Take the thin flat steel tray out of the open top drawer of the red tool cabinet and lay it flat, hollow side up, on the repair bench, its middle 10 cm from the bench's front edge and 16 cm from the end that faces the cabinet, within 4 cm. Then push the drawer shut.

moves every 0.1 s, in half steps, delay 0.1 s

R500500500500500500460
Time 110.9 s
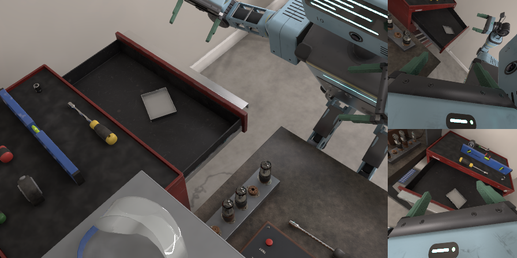C552 R479695492454548425414457525110e507736571 L573684414423544547529459587110e637720344

R482506499501494496460
R453516497504482487460
R432528496507476481460
R425538495508474480460
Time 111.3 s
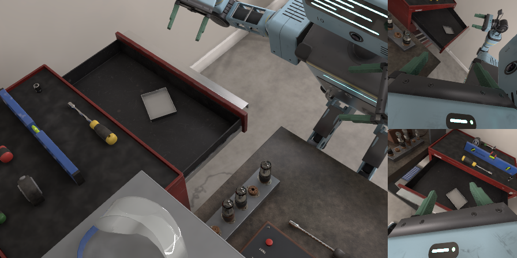C552 R472698492464552422409462517073e507736571 L573684414423544547529459587110e637720344

R423548493507474481470
R426554493507474481500
R429562493507476481500
R433566492505478483500
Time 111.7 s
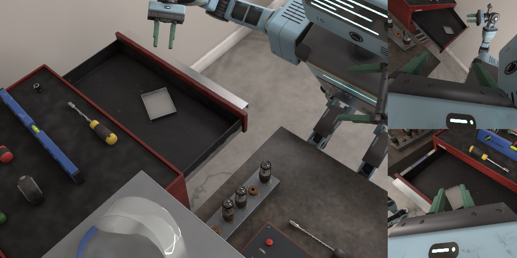C552 R455709491488560421403476496036e505730570 L573684414423544547529459587110e637720344

R438572490505478486500
R442574491505478486500
R445576491505480486500
R449580490505480486500
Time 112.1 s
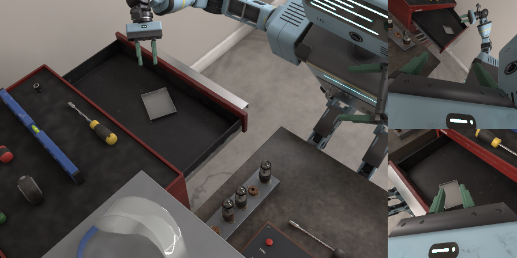C552 R441726489510563423403489479036e501719567 L573684414423544547529459587110e637720344

R454574490505482486500
R463564492504484487500
R476544493501488493500
R487522496
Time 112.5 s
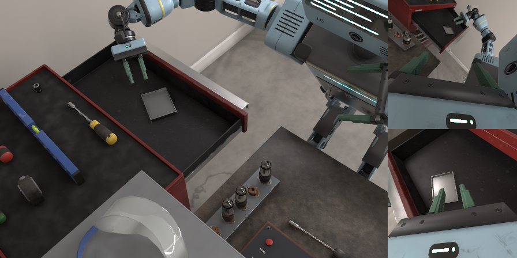C552 R432741488526564428406500466036e492703553 L573684414423544547529459587110e637720344

R496506499500500500500
hold
hold
R501504499
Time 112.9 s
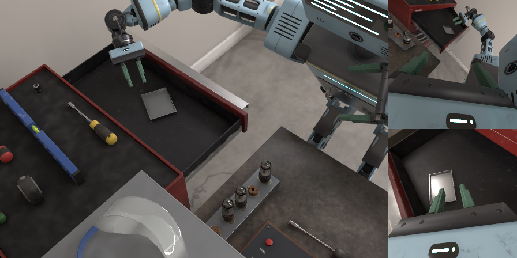C552 R431743488527564428406500465036e490702549 L573684414423544547529459587110e637720344

R507526487
R512548476500502500500
R513560469
R512558470500502500500
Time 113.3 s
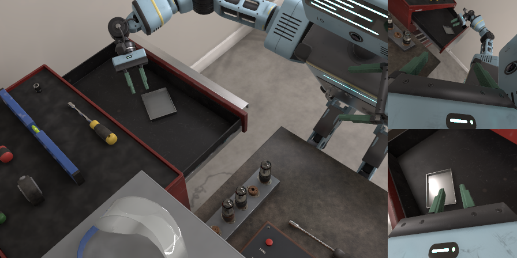C552 R433750484526564428406500466036e490703550 L573684414423544547529459587110e637720344

R511546474
R507530481
R504516490
hold
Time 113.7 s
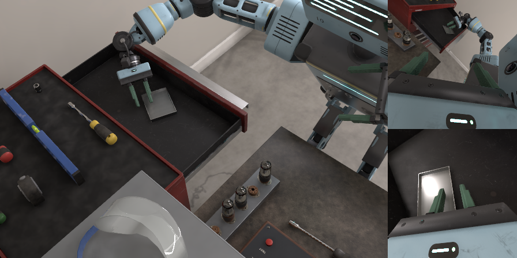C552 R435759479526564428406500466036e489705549 L573684414423544547529459587110e637720344

hold
R500500500500500500464
R500500500
hold
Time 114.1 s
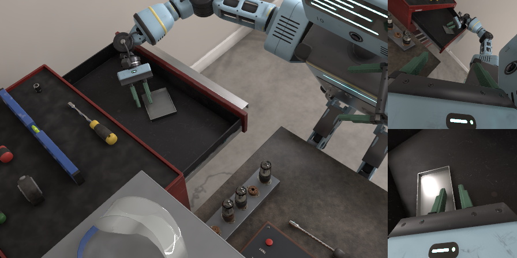C552 R435759479526564428406500466023e489706549 L573684414423544547529459587110e637720344

hold
hold
hold
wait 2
R506470503
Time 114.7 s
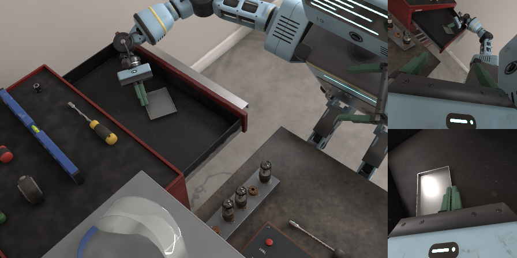C552 R435759479526564428406500466001e489706549 L573684414423544547529459587110e637720344

R511440503
R521422495e513496527
R529416484e515496525
R533418477
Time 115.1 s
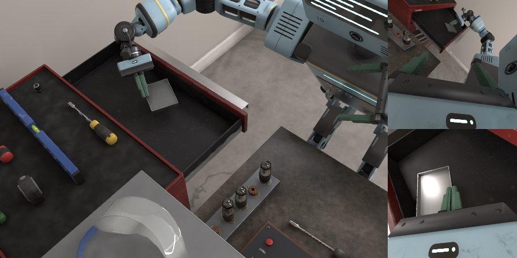C552 R439746478526564428406500466001e492705553 L573684414423544547529459587110e637720345

R533428474
R519456483500500500500
hold
R500500500
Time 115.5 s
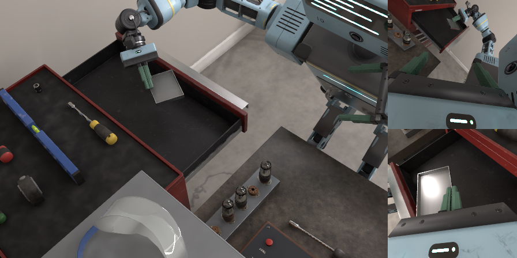C552 R444734473525564428406500467001e494702556 L574684414423544547529459586110e637720344

hold
R506500497
R531500482500502500500
R559500468500504500500
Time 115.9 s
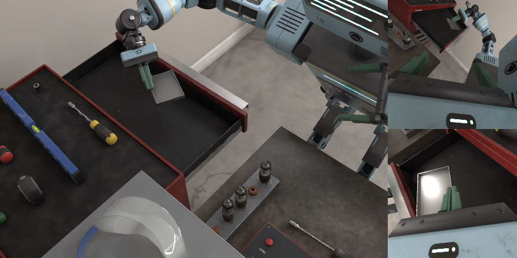C552 R445734473525564428406500467001e494702556 L573684414423544547529459587110e637720344

R577498457500506500500
R587500450500506500500
R589500450500506500500
R591500448501506499500
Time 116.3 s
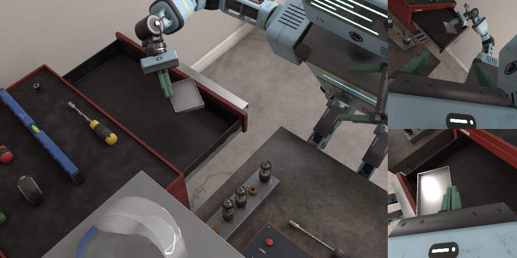C552 R463734462522565427404500470001e497708562 L573684414423544547529459587110e637720344

R589500450500506500500
R591500448499506499500
R591500448499506499500
R589500447500506500500
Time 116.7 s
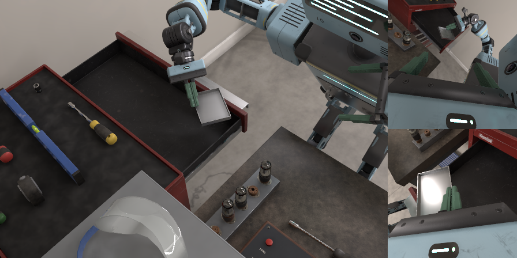C552 R483734450519564426403500475001e498710563 L573684414423544547529459587110e637720344

R589500447500506500500
R591500448500506500500e489442465
R589500447500506500500
R588500446499506499500
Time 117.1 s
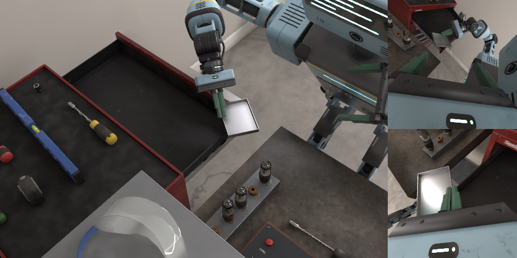C552 R503734439515565425402499480001e496700558 L573684414423544547529459587110e637720344

R582502446499506499500
R577502446500504500500
R576504440500500500500e515402398
R578506433500496500500e507432388
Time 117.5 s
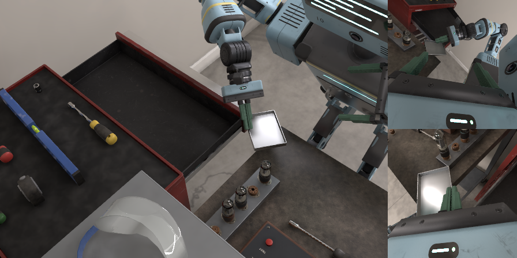C552 R521734427513564425401500483001e496677542 L573684414423544547529459587110e637720344

R577510425499492499500
R573514421499488499500e480504382
R566522422499488499500e468542389
R556530427499490499500e464566396
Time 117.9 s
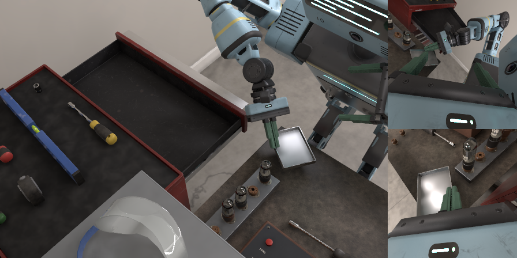C552 R537737411518565426403500476001e495669517 L573684414423544547529459587110e637720345

R540536441499494499500e468576414
R524538457e475572437
R509532473e484552462
R504522484e491534478
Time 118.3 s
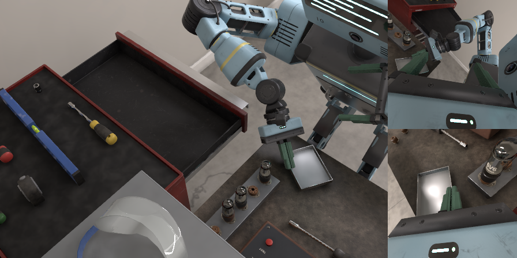C552 R546745400521565427404500472001e489683498 L573684414423544547529459587110e637720344

R501514493e496518490
hold
hold
hold
R497504500501500501523
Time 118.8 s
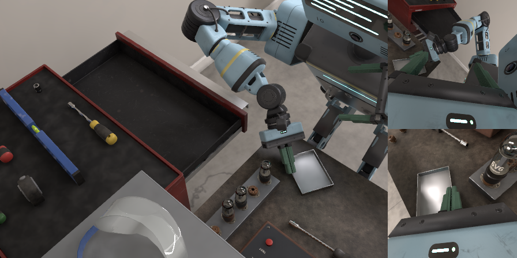C552 R546747398521564426404500472001e488688495 L573684414423544547529459587110e637720344

hold
R500502500500500500500
hold
hold
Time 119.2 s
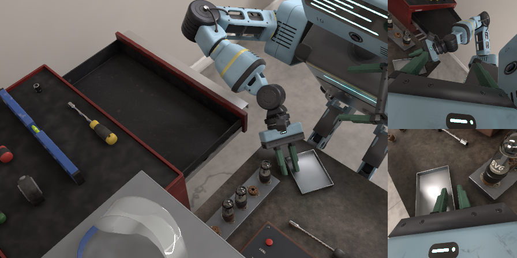C552 R546747398521564426404500472024e488688495 L573684414423544547529459587110e637720344

R497486506
R495466517
R492454528
R491450538
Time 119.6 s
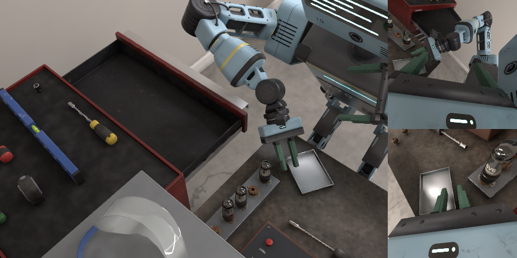C552 R545742401521564426404500472024e488685498 L573684414423544547529459586110e637720344

R491464530
R497486511
R500498500
hold
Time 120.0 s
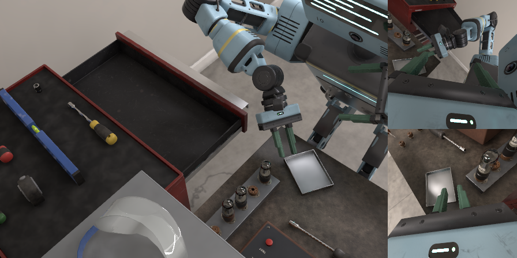C552 R544736406521564426404500472024e489680507 L573684414423544547529459586110e637720344

R499500501500500500476
R473492513500504500500
R440484531501508501500
R418478549501510501500
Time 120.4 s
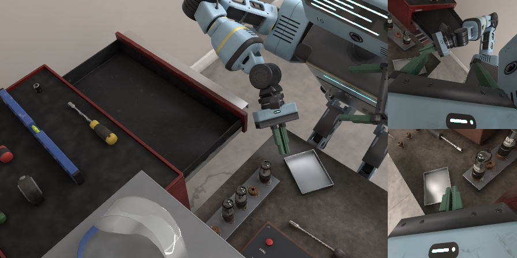C552 R539735408520564426403500475000e489680509 L573684414423544547529459586110e637720344

R414476556500512500500
R412478563500512500500
R418482568501512501500
R423484575503512500500
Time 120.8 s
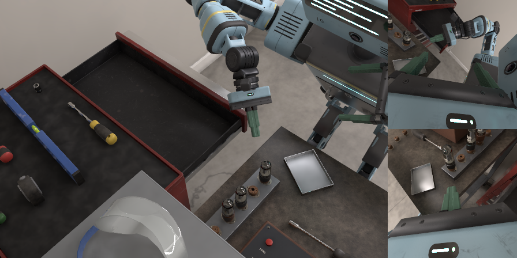C552 R520730421513564424401500483000e489684532 L573684414423544547529459586110e637720344

R428486581501510499500
R433488585500510500500
R437492589501510501500
R446496595501510501500
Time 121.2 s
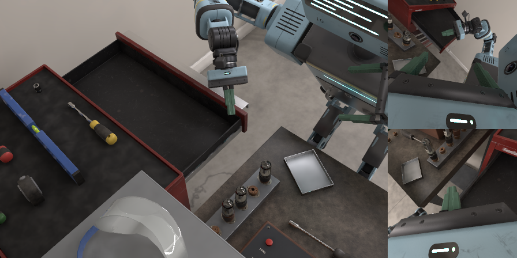C552 R505727439507564423400500491000e494700555 L573684414423544547529459586110e637720344

R451500600501512501500
R457502603501512501500e551604560
R463504603503510500500e555596550
R470510607503512500500e562594540
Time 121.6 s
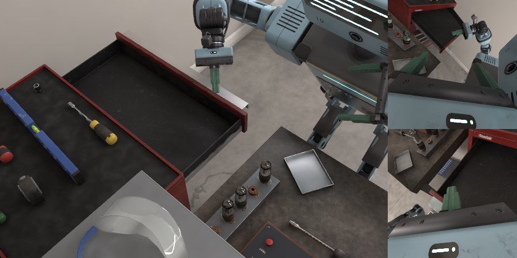C552 R496726461501564423400500499000e503723570 L573684414423544547529459586110e637720344

R478514607503514500500
R485518608503514500500
R493520606503514500500
R496538593503514500500
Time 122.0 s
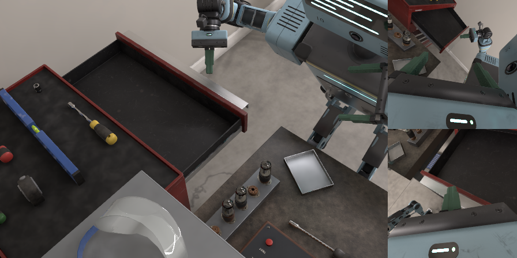C552 R492730484494564423400500508000e518744577 L573684414423544547529459586110e637720345

R498562578501512499500
R500574550501508499500e582558507
R499574521503504500500
R499554504
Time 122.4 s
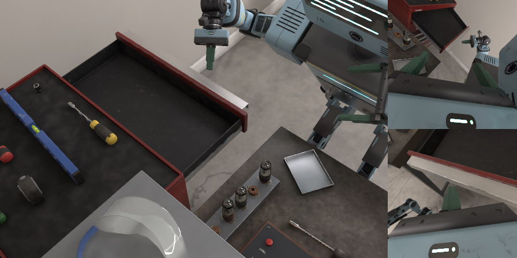C552 R492743498489564424401500515000e536760579 L573684414423544547529459587110e637720344

R499526501
hold
hold
R500500500
hold
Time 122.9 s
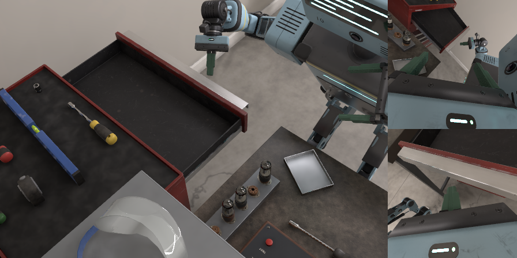C552 R492748498488564424401500515000e541763579 L573684414423544547529459587110e637720344

hold
R496498490
R488496478
R479496467500504500500
R469494457497508500500
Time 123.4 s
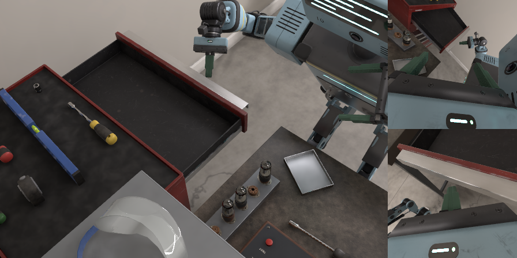C552 R490748495488565425401500516000e539762578 L573684414423544547529459587110e637720344

R458496449496512502500
R446496438496516502500
R439498431496518502500
R436498428496518502500
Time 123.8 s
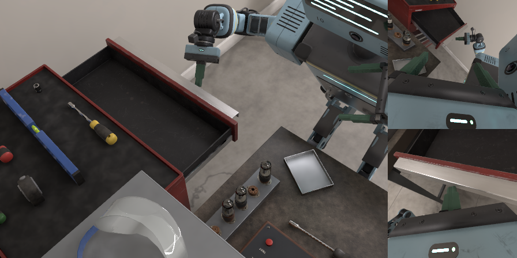C552 R480747483480563425403500525000e529757577 L573684414423544547529459587110e637720344

R435498429496520502500
R433498428496520502500
R433498428497520503500
R433498428497520503500
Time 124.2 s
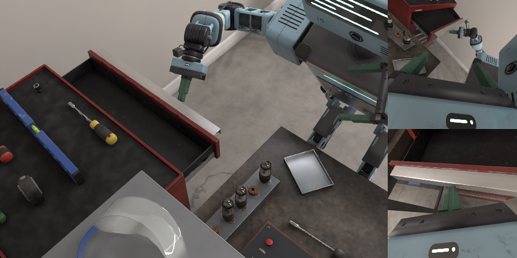C552 R466747468469561427408500539000e514744574 L573684414423544547529459587110e637720344

R435498429496520502500
R435498432496520502500
R438498435497518503500e448352436
R442498436497516503500
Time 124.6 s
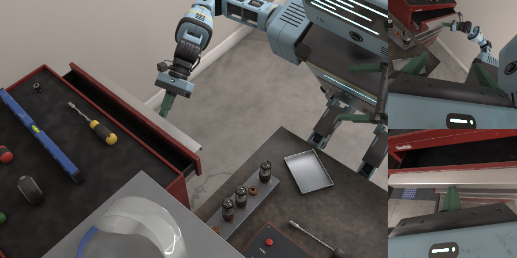C552 R451747453458560431415500552000e499718566 L573684414423544547529459587110e637720344

R451500442496514502500
R458498451497512500500
R468498461497510500500
R475498471499508501500
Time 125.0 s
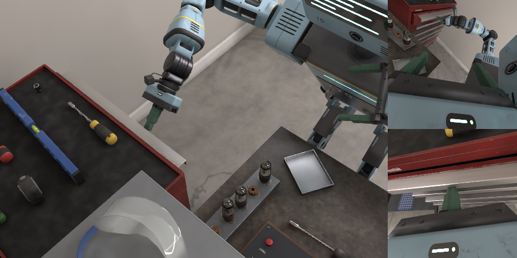C552 R441747442451558435420500560000e492697550 L573684414423544547529459587110e637720344

R485500483499506501500
R494500494
R497500497
hold
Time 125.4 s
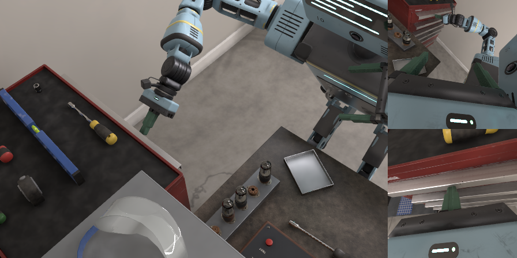C552 R439747439448557436422500563000e490695544 L574684415423544547529459587110e637720344

R497500497500500500540
R509494508500500500540
R525482529501500501540
R539476549500500500540
R548470557500500500540
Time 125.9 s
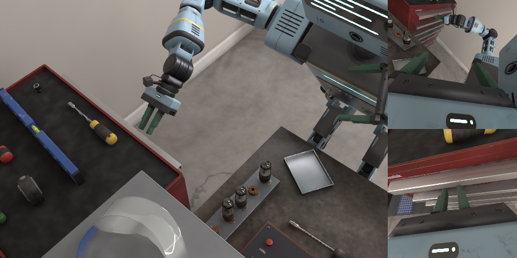C552 R441746441448558437422500563029e491696548 L573684414423544547529459586110e637720344

R549474553500500500540
R543478544500498500540
R529486530501498499538
hold
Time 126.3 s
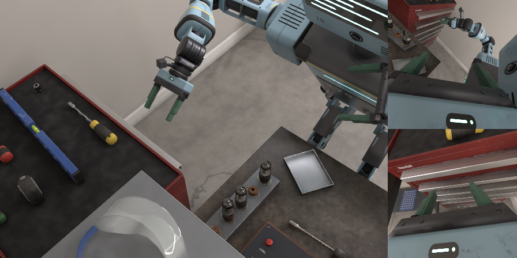C552 R451739452448557436422500563087e497710562 L573684414423544547529459586110e637720344

hold
hold
R500500500
hold
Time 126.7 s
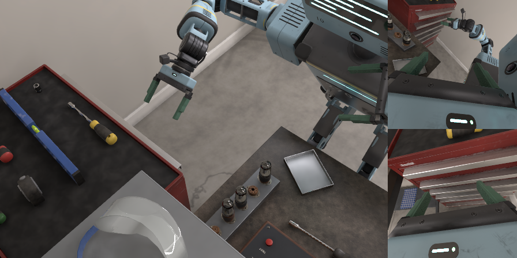C552 R453739454449557436422500562110e498712564 L573684414423544547529459586110e637720344

hold
hold
hold
hold
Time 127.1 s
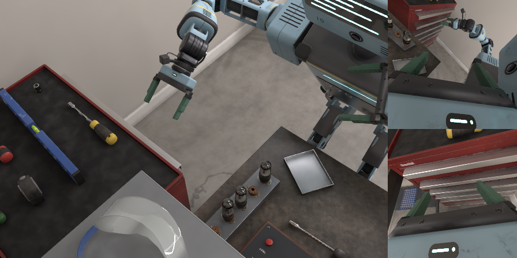C552 R453739454449558436422500562110e498712564 L573684414423544547529459587110e637720344

hold
hold
hold
hold
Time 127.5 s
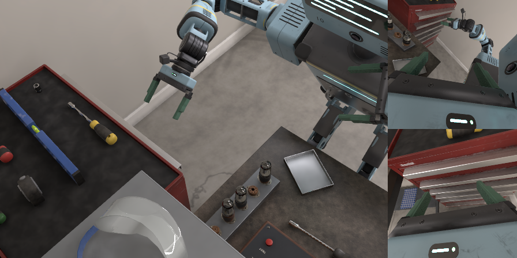C552 R453739454449558436422500562110e498712564 L573684414423544547529459587110e637720344

done
